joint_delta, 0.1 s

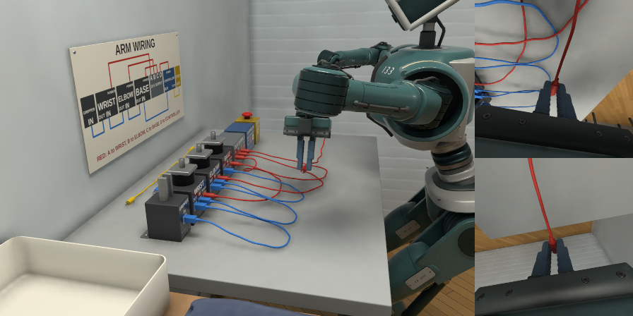R joints 109 81 -103 137 -96 108 -39, 302 -367 105, 2 -34 -94, 100 5 0, 11. L joints 109 50 -103 136 -83 103 -9, 308 230 105, 2 34 -94, -100 6 0, 12. Torso joints 294. Base. Camera 185 1221 483, 27 -90 -34, -96 -28 -3

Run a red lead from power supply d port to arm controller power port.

R488458506463479471417489 L484451508433465492398489 B500500500
